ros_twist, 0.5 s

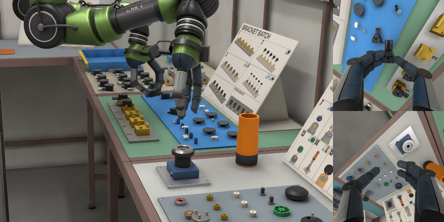R 333 -441 993, 0 0 -100, 55 84 0, 38, tips 0 -28 145, 12 27 147, -12 27 147. L 395 141 889, 35 -8 -93, -89 -33 -30, 23, tips 0 21 145, 12 -17 146, -12 -21 146. Base. Camera 13 -1514 1311, 24 93 -28, 97 -25 2

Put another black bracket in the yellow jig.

right_twist: {linear: {x: 0.000, y: 0.000, z: 0.000}, angular: {x: 0.00, y: 0.00, z: 0.00}}
right_gripper: {position: 0.038}
right_thumb: {thumb_x: 0.000, thumb_y: 0.000, thumb_z: 0.000}
right_index: {index_x: 0.000, index_y: 0.000, index_z: 0.000}
right_middle: {middle_x: 0.000, middle_y: 0.000, middle_z: 0.000}
left_twist: {linear: {x: -0.072, y: -0.042, z: -0.004}, angular: {x: 0.58, y: -0.08, z: -1.79}}
left_gripper: {position: 0.009}
left_thumb: {thumb_x: 0.000, thumb_y: 0.000, thumb_z: 0.000}
left_index: {index_x: 0.000, index_y: 0.000, index_z: 0.000}
left_middle: {middle_x: 0.000, middle_y: 0.000, middle_z: 0.000}
cmd_vel: {linear: {x: 0.000, y: 0.000}, angular: {z: 0.000}}
